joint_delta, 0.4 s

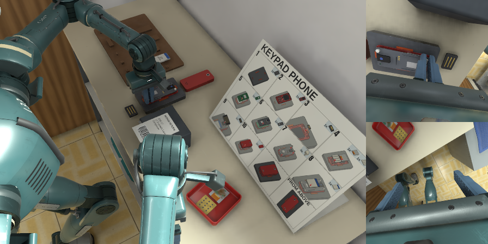R joints 94 45 -64 115 -74 115 -106, 374 -182 220, 0 0 -100, 0 -100 0, 110. L joints 85 65 -88 119 87 -89 -19, 391 269 41, 0 0 -100, -96 -29 0, 5. Torso joints 255. Base. Camera 348 -430 841, 13 58 -80, 98 -21 0

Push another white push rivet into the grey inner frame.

R500499500499500500500500 L495501498502493505501515
